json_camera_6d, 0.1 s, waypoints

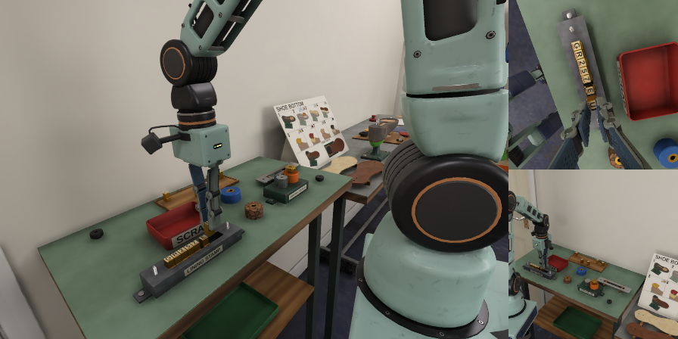R -87 93 507, 5 93 36, -74 -21 64, 12. Base. Camera 343, -5 -93 -36
{"arm": {"position": [-0.087, 0.093, 0.507], "rotation": [-0.666, 0.304, -0.681, -0.744, -0.207, 0.635], "gripper": 0.012}, "base": [0.000, 0.000, 0.000]}

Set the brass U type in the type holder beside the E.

{"arm": {"position": [-0.087, 0.100, 0.510], "rotation": [-0.666, 0.304, -0.681, -0.744, -0.208, 0.635], "gripper": 0.000}, "base": [0.000, -0.001, 0.000]}
